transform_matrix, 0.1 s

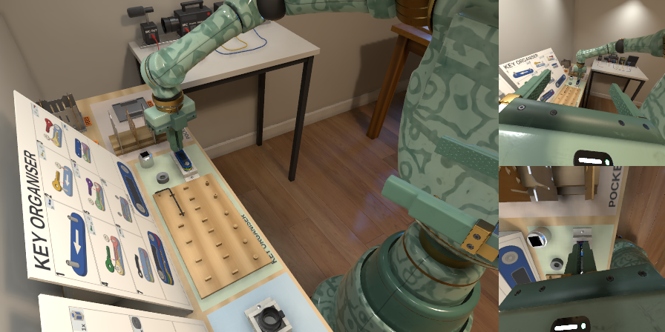R 454 -511 42, 1 0 -100, -98 -20 -1, 6. L 339 19 355, 21 -97 -7, -97 -21 -13, 110. Base. Camera 613 134 577, -37 -63 -69, -87 50 1
right matrix: 0.204 -0.979 0.010 0.454 -0.979 -0.204 -0.002 -0.511 0.004 -0.009 -1.000 0.042; gripper: 0.006
left matrix: -0.109 -0.971 0.215 0.339 -0.092 -0.205 -0.974 0.019 0.990 -0.126 -0.067 0.355; gripper: 0.110
base: 0.000 0.000 0.000

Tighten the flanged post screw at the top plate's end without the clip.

right matrix: -0.143 -0.990 -0.004 0.451 -0.990 0.143 -0.005 -0.511 0.006 0.003 -1.000 0.031; gripper: 0.000
left matrix: -0.108 -0.971 0.215 0.341 -0.094 -0.205 -0.974 0.017 0.990 -0.125 -0.069 0.354
